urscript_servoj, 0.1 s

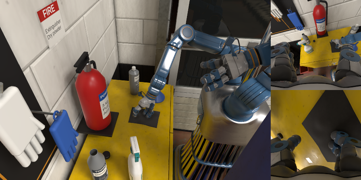R joints -9 67 26 90 92 -28 50, 539 152 42, 37 34 -87, -64 -58 -50, 68, tips 0 -47 116, 15 44 117, -14 44 117. L joints 41 -44 3 124 37 47 18, 296 340 495, 87 -1 -50, -9 -98 -15, 115, tips 0 72 116, 15 -71 117, -15 -71 117. Torso joints 281. Camera 447 876 861, 13 -74 -66, -99 -16 -1
servoj([-0.1562, 1.1692, 0.4461, 1.5783, 1.6121, -0.4808, 0.8790]) # right
rq_move(103) # right
set_thumb([0.000, -0.047, 0.116]) # right
set_index([0.015, 0.044, 0.117]) # right
set_middle([-0.014, 0.044, 0.117]) # right
servoj([0.7170, -0.7705, 0.0465, 2.1675, 0.6414, 0.8129, 0.3085]) # left
rq_move(0) # left
set_thumb([0.000, 0.072, 0.116]) # left
set_index([0.015, -0.071, 0.117]) # left
set_middle([-0.015, -0.071, 0.117]) # left
set_torso([0.281])

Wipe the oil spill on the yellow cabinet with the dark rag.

servoj([-0.1517, 1.1726, 0.4396, 1.5790, 1.6050, -0.4761, 0.8779]) # right
rq_move(88) # right
set_index([0.017, 0.051, 0.117]) # right
set_middle([-0.013, 0.050, 0.117]) # right
servoj([0.7182, -0.7694, 0.0496, 2.1669, 0.6415, 0.8114, 0.3101]) # left
